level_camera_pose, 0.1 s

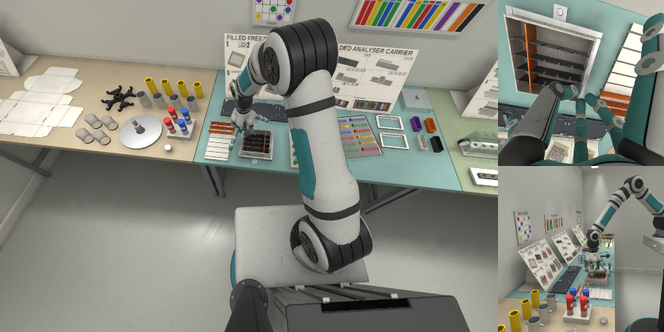R -21 771 571, 0 100 2, -68 -2 74, 12, tips 0 -13 146, 111 -36 130, 8 12 147, -9 11 147, -113 -37 129. Base. Camera 855, 0 89 45, 100 0 0
R495693393500600502432498574012t500500500i500500500m500500500r500500500l500500500 B500500500

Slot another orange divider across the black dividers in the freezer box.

R482693397499600501458499591012t500499500i501500499m500499500r501500500l501500501
